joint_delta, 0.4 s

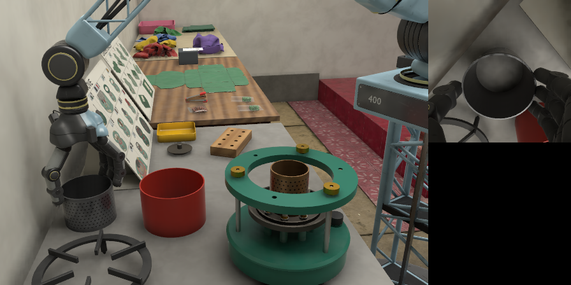R joints 24 54 1 78 -1 48 142, 796 -318 92, 0 0 -100, -96 -27 0, 114, tips 0 -71 176, 30 61 178, 0 67 178, -30 60 178. Torso joints 508. Base. Camera 966 553 540, -46 -79 -39, -86 51 -3

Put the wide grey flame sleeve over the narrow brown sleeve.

R500500500500500500500483t500512500i500491500m500491500r500492500 B500500500
